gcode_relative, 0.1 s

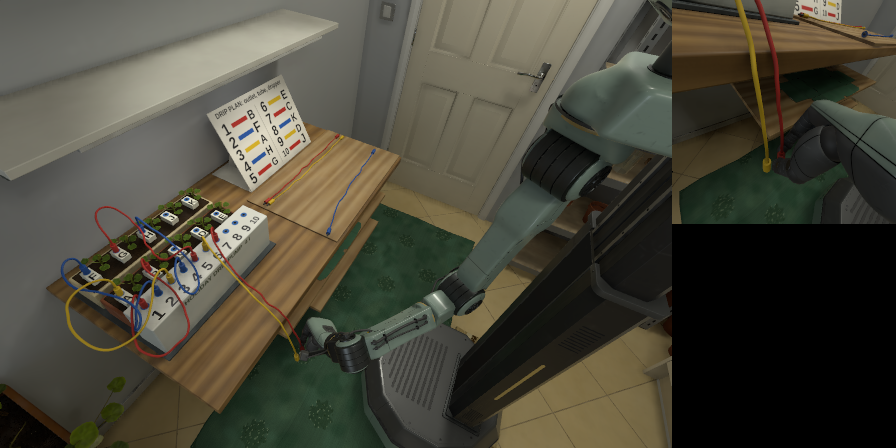R 457 322 654, 28 26 -92, 57 -82 -6, 0, tips 20 41 149, 21 69 151, 8 52 82, -13 49 73. Base. Camera 254 674 1613, 27 -64 -72, -88 -47 9

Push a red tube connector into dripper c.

G91 G1 X-1.1 Y-0.1 Z18.0 A0.0 B0.0 C2.0 S0.3
M100 (thumb) 0.0 4.0 -1.0
M100 (index) 0.0 -4.0 -1.0
